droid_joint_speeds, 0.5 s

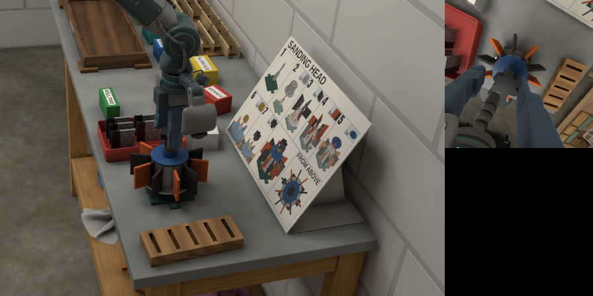R joints 6 46 86 0 48 166, 654 -67 148, 0 0 -100, 13 -99 0, 61. Torso joints 281. Camera 292 -1296 993, 30 78 -55, 95 -31 8

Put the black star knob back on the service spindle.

[0.01, 0.05, -0.11, 0.01, 0.06, -0.89, 0.33, 0.000]
